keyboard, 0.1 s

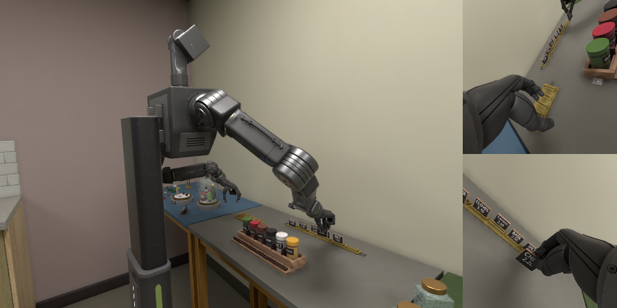R 362 428 980, 20 97 12, 80 -23 55, 0, tips 13 34 103, 19 44 105, 5 45 105, -8 33 52, -15 29 51. L -13 384 1276, 0 100 0, -100 0 -7, 45, tips 13 -10 105, 20 -68 105, 6 -68 106, -9 -34 55, -18 -33 50. Base. Camera 1341, 0 11 99, 100 3 0

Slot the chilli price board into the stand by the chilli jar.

R> a24 r7 w3 l1
